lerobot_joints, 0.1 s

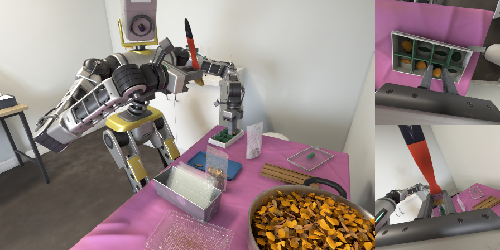R joints 53 51 -29 102 135 -62 -35, 443 -119 397, 6 100 -7, 97 -7 -25, 25. L joints 53 60 -70 117 68 -87 -125, 366 248 38, 0 0 -100, -1 100 0, 23. Torso joints 352. Base. Camera 845 -591 520, -62 66 -42, 74 67 -4
{"right_j1.pos": 52.8, "right_j2.pos": 50.8, "right_j3.pos": -28.9, "right_j4.pos": 102.5, "right_j5.pos": 135.5, "right_j6.pos": -62.2, "right_j7.pos": -35.0, "right_grip.pos": 23, "left_j1.pos": 52.8, "left_j2.pos": 60.2, "left_j3.pos": -70.2, "left_j4.pos": 117.4, "left_j5.pos": 68.4, "left_j6.pos": -86.7, "left_j7.pos": -124.6, "left_grip.pos": 21, "t1.pos": 351.9, "forward.pos": 0.0, "left.pos": 0.0, "turn_left.pos": 0.0}

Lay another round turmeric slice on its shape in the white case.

{"right_j1.pos": 52.8, "right_j2.pos": 50.8, "right_j3.pos": -28.9, "right_j4.pos": 102.4, "right_j5.pos": 135.5, "right_j6.pos": -62.2, "right_j7.pos": -35.1, "right_grip.pos": 14, "left_j1.pos": 52.8, "left_j2.pos": 60.2, "left_j3.pos": -70.2, "left_j4.pos": 117.4, "left_j5.pos": 68.3, "left_j6.pos": -86.6, "left_j7.pos": -124.6, "left_grip.pos": 20, "t1.pos": 351.9, "forward.pos": 0.1, "left.pos": 0.0, "turn_left.pos": 0.0}
